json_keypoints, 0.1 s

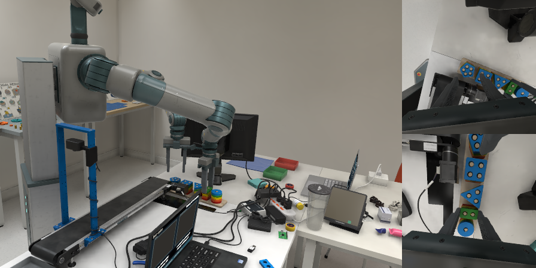R 573 -212 62, 0 -1 -100, 89 45 0, 52. L 484 -58 119, 1 0 -100, 85 -53 1, 65. Base. Camera -286 -1400 732, 54 80 -26, 84 -55 5
{"right": {"points": [572.3, -210.8, 181.7, 541.0, -228.1, 61.7, 604.9, -195.8, 61.7]}, "left": {"points": [483.3, -58.3, 238.5, 520.0, -80.7, 118.8, 448.1, -35.8, 118.3]}, "base": [0.0, 0.0, 0.000]}

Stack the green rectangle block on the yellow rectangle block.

{"right": {"points": [571.6, -211.2, 175.6, 545.2, -226.0, 55.4, 600.2, -198.3, 55.7]}, "left": {"points": [483.4, -58.3, 238.5, 520.1, -80.8, 118.8, 448.1, -35.8, 118.3]}, "base": [0.0, -0.1, 0.000]}
